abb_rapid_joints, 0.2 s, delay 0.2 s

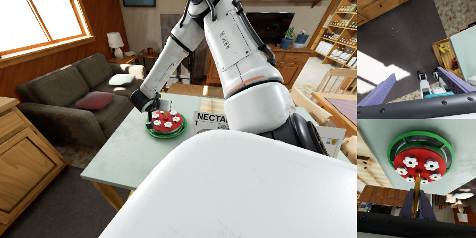R joints -44 138 7 114 -118 71 -37, 441 -545 128, 20 -75 -63, 96 27 0, 17. L joints 145 24 -124 73 -42 99 -141, 464 177 409, 0 0 -100, 0 -100 0, 128. Torso joints 397. Base. Head -62 40. Camera 110 -75 526, 36 -68 -64, -88 -47 0
T_ROB_R: MoveAbsJ [-44.0,138.0,7.0,114.2,-118.4,70.6,-37.2], vmax, fine, tool0;
T_ROB_R: g_MoveTo 17.0;
T_ROB_L: MoveAbsJ [144.9,23.5,-124.0,73.5,-41.9,99.5,-141.3], vmax, fine, tool0;
T_ROB_L: g_MoveTo 128.0;
Set_torso [397.0];
Set_base [0.0,0.0,0.0];
Set_head [-62.0,40.0];

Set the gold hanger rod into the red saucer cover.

T_ROB_R: MoveAbsJ [-46.8,135.3,9.6,113.6,-120.8,72.8,-37.3], vmax, fine, tool0;
T_ROB_R: g_MoveTo 0.0;
T_ROB_L: MoveAbsJ [144.9,23.4,-123.9,73.3,-41.9,99.5,-141.4], vmax, fine, tool0;
Set_head [-61.9,39.9];
